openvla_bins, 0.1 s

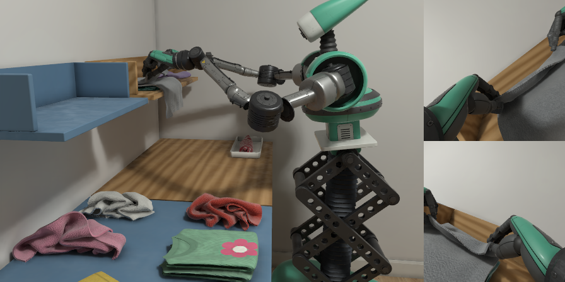R -213 -308 1679, -66 66 -36, -62 -75 -26, 0, tips 16 39 124, 24 48 125, 6 46 124, -10 43 56, -22 42 51. L -231 -243 1452, -66 60 44, 63 77 -11, 0, tips 17 -38 126, 25 -53 127, 7 -51 127, -10 -43 55, -22 -42 50. Base. Camera 511, 0 -97 -23

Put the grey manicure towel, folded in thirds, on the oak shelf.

128 129 128 128 128 128 0 128 128 128 128 128 128 128 128 128 128 128 128 128 128 128 128 129 128 129 127 131 0 128 128 128 128 128 128 128 128 128 128 128 128 128 128 128 128 128 128
